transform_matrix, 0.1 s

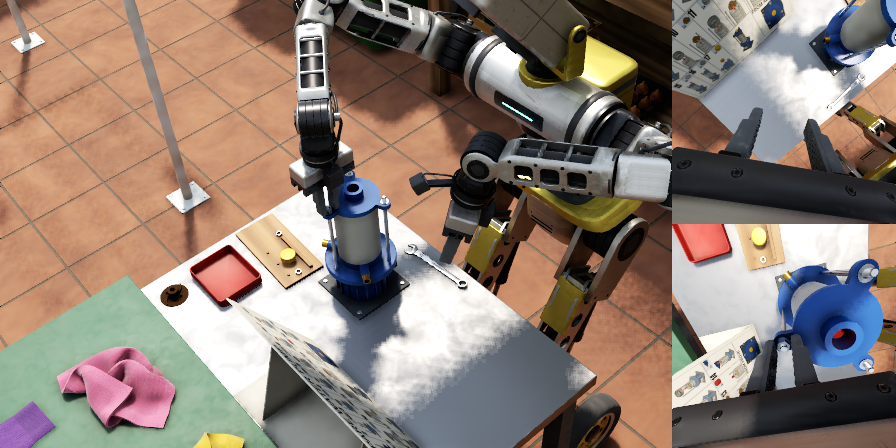R 451 -151 280, 0 0 -100, -100 2 0, 18. L 389 114 337, 15 -21 -97, -80 -59 0, 50. Base. Camera 1080 853 1438, -38 -59 -71, -78 62 -10
right matrix: -0.015 -1.000 -0.001 0.451 -1.000 0.015 -0.002 -0.151 0.002 0.001 -1.000 0.280; gripper: 0.018
left matrix: 0.574 -0.804 0.154 0.389 -0.777 -0.594 -0.206 0.114 0.258 -0.002 -0.966 0.337; gripper: 0.050
base: 0.000 0.000 0.000

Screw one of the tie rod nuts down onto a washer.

right matrix: 0.440 -0.898 0.000 0.451 -0.898 -0.440 -0.002 -0.151 0.002 0.001 -1.000 0.280
